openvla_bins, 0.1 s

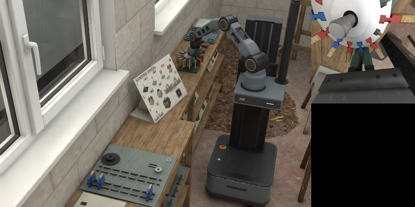R 282 -316 3031, -1 84 54, 94 -17 28, 9. Base. Camera 1437, 0 -85 -53

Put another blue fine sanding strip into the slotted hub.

127 129 128 128 128 128 66 128 128 128
